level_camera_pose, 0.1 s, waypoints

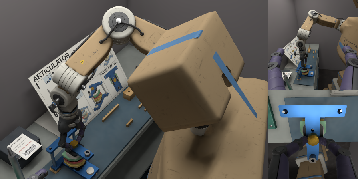R -199 915 712, 0 100 -1, 61 1 79, 20, tips 0 -19 146, 0 18 146. L -243 562 393, 44 7 90, 90 2 -44, 126, tips 0 75 146, 0 -74 147. Base. Camera 1065, 0 68 73, 100 -1 0
R450729428500600499561501579020t500500500i500500500 L439640348544507590590502456126t500500500i500500500 B500500500

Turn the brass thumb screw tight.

R450729428500600500564501577005t500526487i500462479
